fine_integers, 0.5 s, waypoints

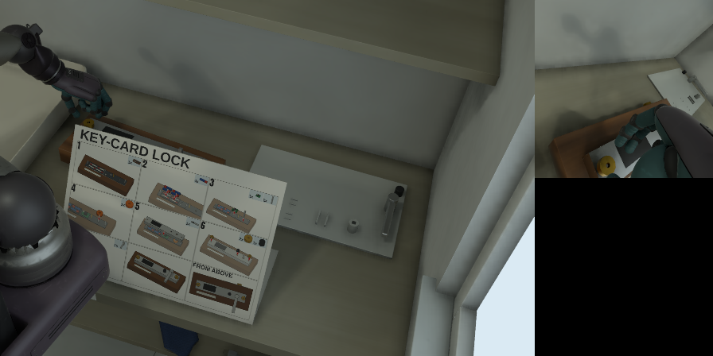R 488 237 919, 0 0 -100, 66 -75 0, 32, tips 15 23 124, 23 70 126, 6 70 125, -10 40 66, -21 40 59. Base. Camera -359 -563 1938, 63 26 -73, 46 -88 9
48801,23697,91877,29352,11093,15,3196,1520,2336,12400,2336,7019,12566,598,7045,12476,-987,4014,6574,-2109,3957,5924,0,0,0

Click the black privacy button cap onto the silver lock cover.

49180,23522,91738,29413,11116,-71,3166,1460,2299,12401,2350,7031,12489,601,7036,12479,-992,4005,6575,-2080,3958,5923,5158,-2188,0
